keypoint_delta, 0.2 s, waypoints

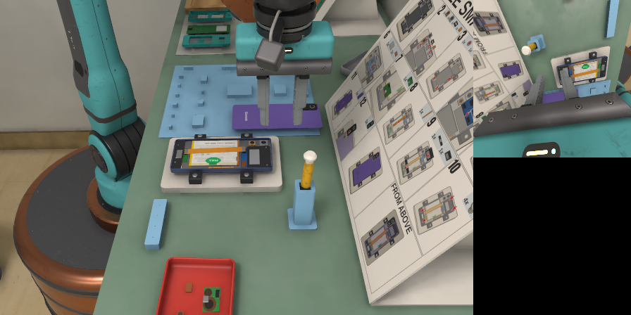R 47 353 487, 0 100 0, -100 0 2, 32. Camera 1364, -2 66 75, 100 3 0

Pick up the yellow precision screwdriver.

R529491444500500500500500500
